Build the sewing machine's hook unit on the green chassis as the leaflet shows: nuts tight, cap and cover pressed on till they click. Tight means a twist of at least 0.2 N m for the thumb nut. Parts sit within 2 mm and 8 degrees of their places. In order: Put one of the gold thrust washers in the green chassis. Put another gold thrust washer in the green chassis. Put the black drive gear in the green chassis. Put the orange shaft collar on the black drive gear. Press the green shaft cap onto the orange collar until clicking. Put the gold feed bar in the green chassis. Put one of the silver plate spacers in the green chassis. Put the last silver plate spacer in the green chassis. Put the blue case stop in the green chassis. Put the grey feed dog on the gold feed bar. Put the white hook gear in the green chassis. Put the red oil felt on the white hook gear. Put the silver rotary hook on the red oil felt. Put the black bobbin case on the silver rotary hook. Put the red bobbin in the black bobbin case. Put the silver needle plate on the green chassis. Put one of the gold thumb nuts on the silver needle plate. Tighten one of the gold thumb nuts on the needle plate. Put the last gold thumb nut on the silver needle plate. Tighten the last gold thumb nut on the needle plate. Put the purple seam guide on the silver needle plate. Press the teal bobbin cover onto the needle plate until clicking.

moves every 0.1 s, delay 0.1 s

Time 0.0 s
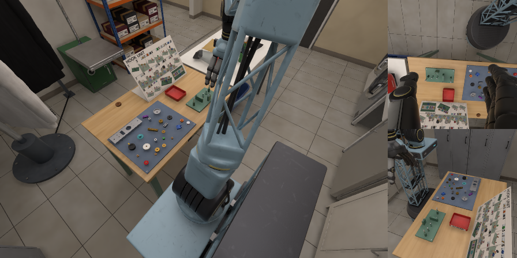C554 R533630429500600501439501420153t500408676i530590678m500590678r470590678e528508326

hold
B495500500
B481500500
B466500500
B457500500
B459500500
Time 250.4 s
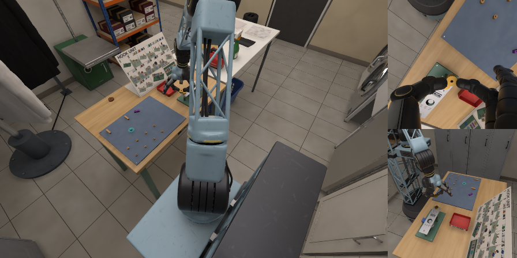C554 R479679457490600499400490498018t500477658i530600674m500518661r470601673e508532373

R526500541501458500500
R527500542501458500500
R527500544501459500500
R528501546501460500500
R530501548500461500500
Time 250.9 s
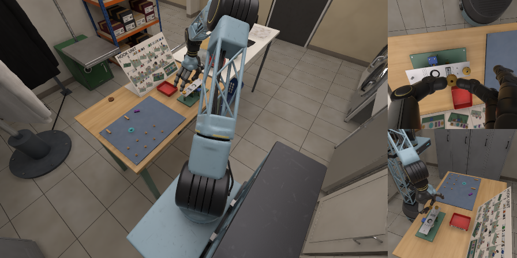C554 R494679480493600493431490428018t500477658i530600674m500518661r470601673e523550387

R531502548500463500500
R527505543501470500500
R521508534501478500500
R512509521501487500500
R505510511501493499500
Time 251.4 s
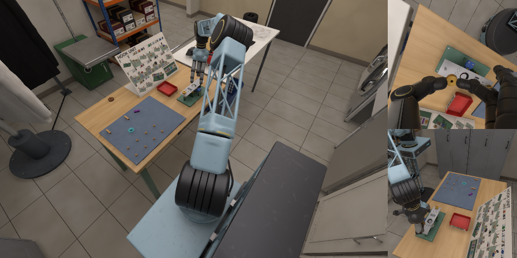C554 R508681502497599489480489403018t500477658i530600674m500518661r470601673e529574400

R501507505502497499500
R499503501
hold
hold
R500501500
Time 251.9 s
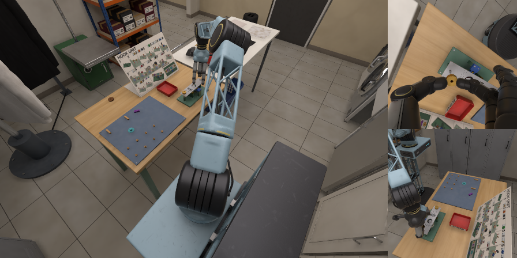C554 R509684504499600491484490402018t500477658i530600674m500518661r470601673e528578402

R500505499501500499500
R499509499502500498500
R499510499
R500510499
R500508500
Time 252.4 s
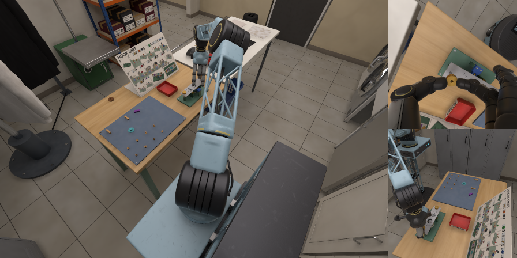C554 R509687503500600492484492402018t500477658i530600674m500518661r470601673e528578402

R500506500
R499503500
R500503500
R500502500
R500502500
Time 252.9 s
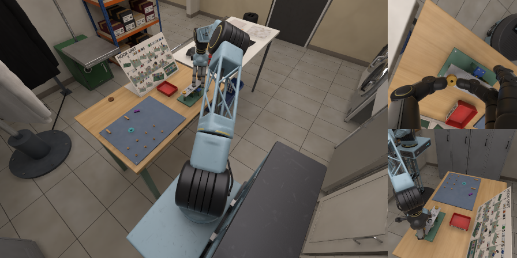C554 R509691504500600492484492402018t500477658i530600674m500518661r470601673e528579403

R500502500
R500503499
R500503499
R500502500
R500502500
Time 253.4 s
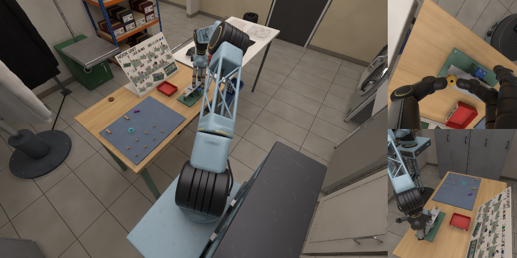C554 R509692503500600492484493402018t500477658i530600674m500518661r470601673e528580403

R500502500
hold
R500501499
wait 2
Rt500505497i500499501m500492496r500498501
R500501500500503500500i500497501r500496502
R500500500500519500500i500496502r500496502
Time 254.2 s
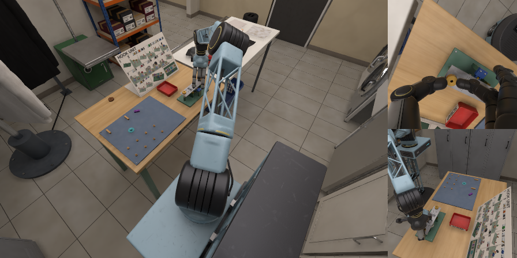C554 R509693504500600493484493402017t500478658i530600674m500518660r470600674e528580403

R500500499500537500500r500496502
R499500499500545500500i500498501
R499500500500546500500
R499500500500546500500
R499500500500546500500
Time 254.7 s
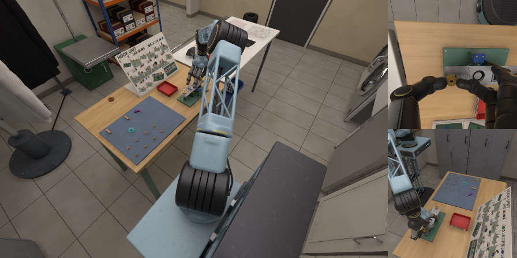C554 R509693504496600494429493430017t500477658i530596676m500518660r470596676e526578403

R499500500500545500500
R499500500500545500500
R499500500500546500500
R499500500500546500500
R499501500501545500500
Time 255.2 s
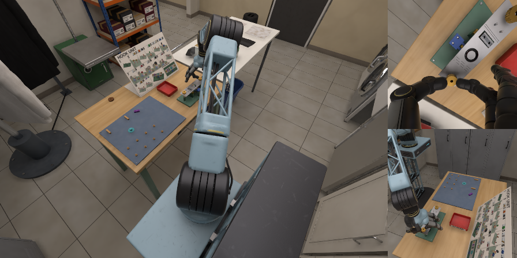C554 R508693504492600500401492508017t500477658i530595676m500518660r470595676e521572401

R499501500501545500500
R499500500500545500500
R500500500500546500500
R500501500500546500500
R500501500500545500500
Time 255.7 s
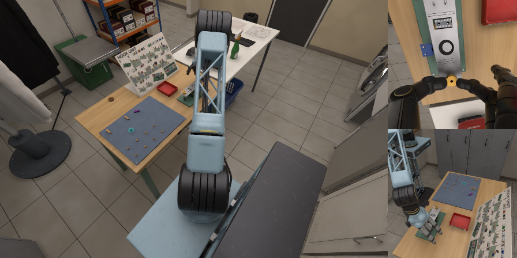C554 R508693504494600507441491580017t500477658i530595676m500518660r470595676e511566399

R500501500500544500500
R500501500500544500500
R500501500500544500500
R500501500500544499500
R500501500500544499500
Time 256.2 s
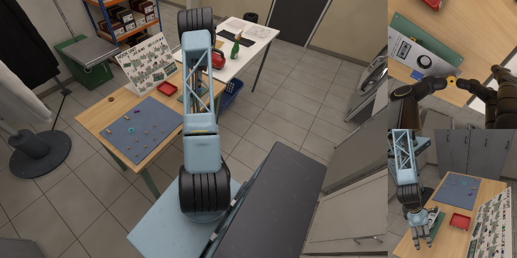C554 R509693504500600509520491598017t500477658i530595676m500518660r470595676e498565399

R500501500500544500500
R500500500500544500500
R500500500500544500500
R500501500500544499500
R500500500500544499500
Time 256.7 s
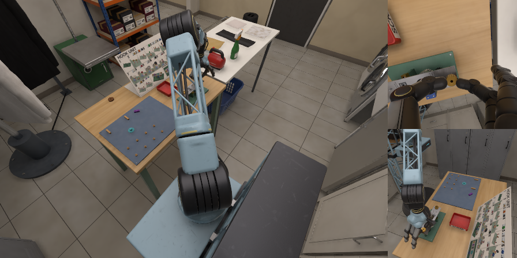C554 R509692504506600506586491551017t500477658i530595676m500518660r470595676e485570400

R500500500500544500500
R500500500500544500500
R500500499500544500500
R500500499500544500500
R500500499500544500500
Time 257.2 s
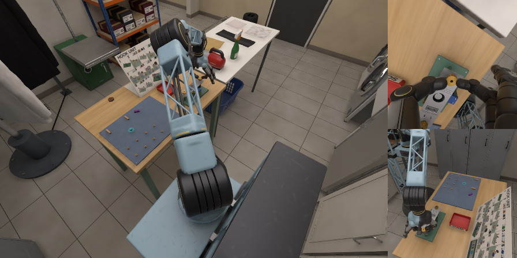C554 R509693504508600500595492471017t500477658i530595676m500518660r470595676e477578401

R500500500500544500500
R500500500500544500500
R500500500500544500500
R500501500500544500500
R500501500500544500500
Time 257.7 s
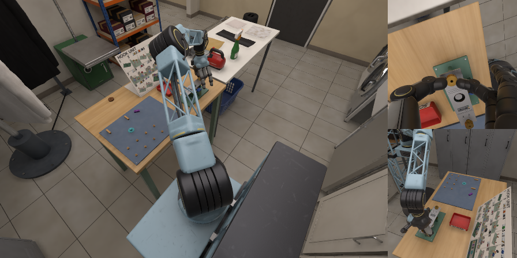C554 R509693504505600494543493410017t500478658i530595676m500518660r470595676e474585404

R499500500500542500500
R499500500500529500500
hold
R499500500500502500500
hold
